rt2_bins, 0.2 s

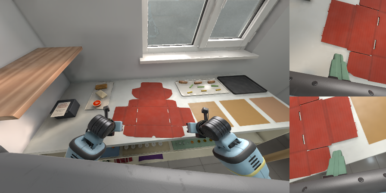R 422 -240 49, 44 4 -90, 6 -100 -1, 0. L 395 198 49, 45 4 -89, 8 -100 0, 0. Base. Head 5 46. Camera 139 7 585, 69 6 -72, 9 -100 0

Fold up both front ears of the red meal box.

0 129 131 115 128 128 128 254 130 121 115 128 128 130 255 128 128 128 128 128
